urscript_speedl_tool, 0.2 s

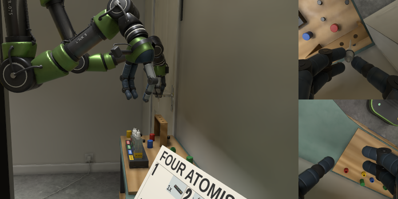R -26 113 753, 0 100 0, -69 0 72, 38, tips 0 -28 145, 12 27 147, -12 27 147. L 55 193 1334, 0 100 0, 46 0 89, 7, tips 0 13 145, 12 -12 147, -12 -11 146. Base. Camera 1251, 0 16 99, 100 -3 0

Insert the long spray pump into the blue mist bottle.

speedl(in_tool([0.000, 0.000, 0.000, 0.00, 0.00, 0.00]), a=5) # right
rq_move(177) # right
set_thumb([0.000, 0.000, 0.000]) # right
set_index([0.000, 0.000, 0.000]) # right
set_middle([0.000, 0.000, 0.000]) # right
speedl(in_tool([-0.041, -0.224, -0.014, -0.01, -0.01, 0.13]), a=5) # left
rq_move(244) # left
set_thumb([0.000, 0.000, 0.000]) # left
set_index([0.000, 0.000, 0.000]) # left
set_middle([0.000, 0.000, 0.000]) # left
set_base([0.000, 0.000, 0.00])
